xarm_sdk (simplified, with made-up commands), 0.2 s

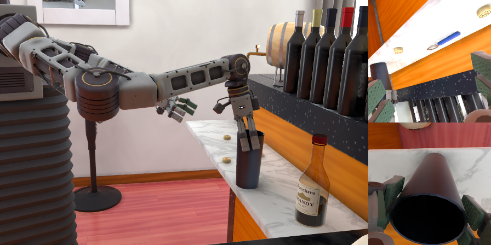R 618 -626 954, 21 -17 -96, 62 79 -1, 80. L 648 -228 948, 53 -73 -43, 81 58 1, 112. Camera -88 -1406 1290, 50 83 -26, 86 -51 2
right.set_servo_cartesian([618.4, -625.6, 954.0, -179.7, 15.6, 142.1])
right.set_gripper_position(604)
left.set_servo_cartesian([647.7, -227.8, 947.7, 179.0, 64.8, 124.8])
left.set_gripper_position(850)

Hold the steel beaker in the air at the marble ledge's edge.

right.set_servo_cartesian([618.3, -625.4, 959.2, -179.5, 15.5, 142.2])
right.set_gripper_position(532)
left.set_servo_cartesian([647.7, -227.9, 947.7, 179.0, 64.8, 124.9])
